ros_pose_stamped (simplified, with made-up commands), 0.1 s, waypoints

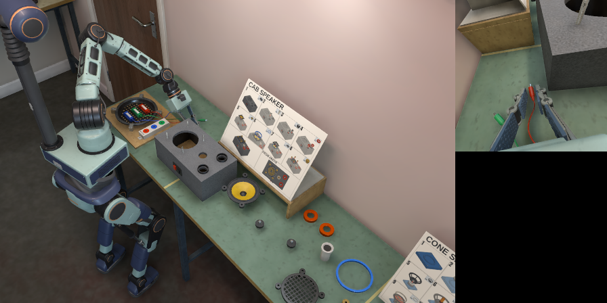R 457 -162 27, -6 -64 -76, -100 9 0, 21. Base. Camera -745 -1190 1532, 56 40 -72, 58 -81 1
pose: {position: {x: 0.4565, y: -0.1619, z: 0.0273}, orientation: {x: 0.633, y: -0.693, z: 0.231, w: 0.255}}
gripper: {position: 0.0212}
base: {forward: 0.0000, left: 0.0000, turn_left: 0.000}

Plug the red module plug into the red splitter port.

pose: {position: {x: 0.4569, y: -0.1615, z: 0.0241}, orientation: {x: 0.632, y: -0.695, z: 0.225, w: 0.257}}
gripper: {position: 0.0003}
base: {forward: 0.0004, left: 0.0003, turn_left: 0.000}
